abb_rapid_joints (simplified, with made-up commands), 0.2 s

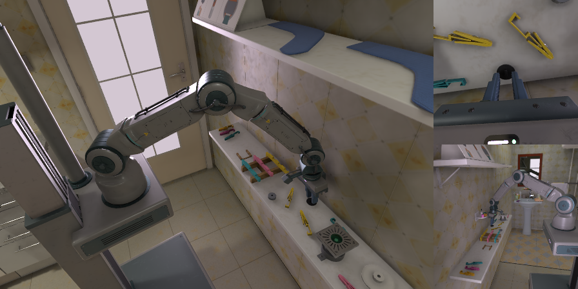R joints 30 59 1 78 4 35 -22, 626 -309 32, 15 -3 -99, 19 98 0, 21. Torso joints 491. Base. Camera 73 -727 768, 35 73 -59, 86 -50 -10
MoveAbsJ [30.3,58.8,1.1,77.9,3.6,35.1,-21.9], v10, fine, tool0;
g_MoveTo 21.0;
Set_torso [490.8];
Set_base [0.0,0.0,0.0];

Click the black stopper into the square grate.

MoveAbsJ [30.3,59.8,1.2,77.6,3.6,34.3,-21.9], v50, fine, tool0;
Set_base [-0.2,0.0,0.0];
